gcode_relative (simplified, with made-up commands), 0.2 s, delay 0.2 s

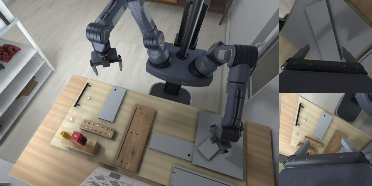R 426 -340 352, -1 0 -100, -51 86 0, 110. L 525 281 93, -15 13 -98, 84 54 -6, 110. Base. Camera 860 -32 988, -48 -17 -86, -30 95 -2

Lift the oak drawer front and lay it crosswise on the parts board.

T1 G91 G1 X24.3 Y13.3 Z-38.1 A0.2 B0.3 C8.3 S110.0
T2 G91 G1 X5.9 Y-9.5 Z1.4 A-1.5 B0.9 C-8.1 S109.7
